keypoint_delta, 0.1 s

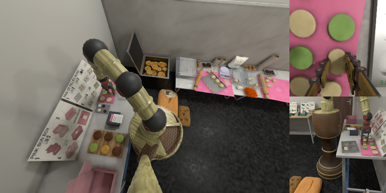R -355 1000 531, 0 100 0, 100 0 1, 35. Base. Camera 1027, 0 90 44, 100 0 0

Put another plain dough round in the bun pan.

R500495500505500500496501500 B500500500
